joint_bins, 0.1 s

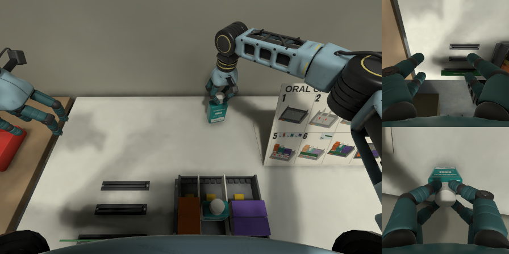R joints 87 19 -99 63 92 -80 -59, 573 -105 993, 0 0 -100, -24 97 0, 9, tips 19 -13 131, 19 13 131, -19 15 131, -19 -15 131. L joints 138 88 -119 129 -77 103 -48, 345 333 1154, 0 0 -100, 0 -100 0, 67, tips 19 41 131, 19 -41 131, -19 -43 131, -19 43 131. Torso joints 796. Base. Head 0 57. Camera 124 1 1483, 54 0 -84, 0 -100 0

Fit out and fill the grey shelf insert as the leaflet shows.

128 128 128 128 128 127 128 0 128 128 128 128 128 128 128 128 128 128 128 128 128 128 128 128 128 128 128 152 128 128 128 128 128 128 128 128 128 128 128 128 128 128 128 128 128 128
